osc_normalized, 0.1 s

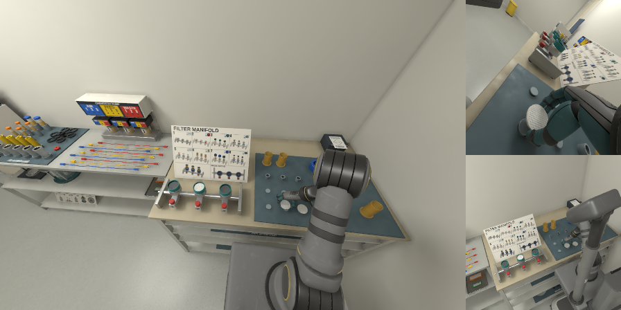R 387 -46 845, 1 2 -100, 33 94 2, 42, tips 13 11 104, 18 66 105, 3 65 105. Base. Camera 19 167 1550, 68 8 -73, 11 -99 0

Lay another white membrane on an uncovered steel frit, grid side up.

[0.003, 0.113, 0.076, 0.006, 0.000, 0.026, 0.32, 0.000, 0.000, 0.000, 0.000, 0.000, 0.000, 0.000, 0.000, 0.000, 0.000, 0.000, 0.000]
